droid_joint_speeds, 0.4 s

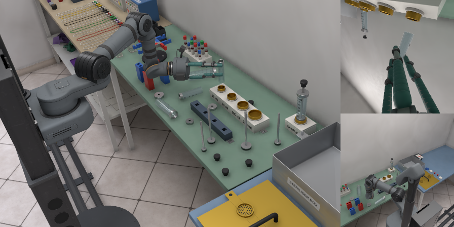R joints 2 -29 75 105 -150 108 -92, 738 -46 161, 79 -62 -2, 32 44 -84, 38. Torso joints 781. Base. Camera -51 -1293 1069, 31 73 -60, 87 -48 -13

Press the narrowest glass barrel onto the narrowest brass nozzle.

[-0.01, 0.01, 0.13, -0.11, -0.04, 0.08, -0.12, 1.00, 0.000, 0.000, 0.000, 0.000]
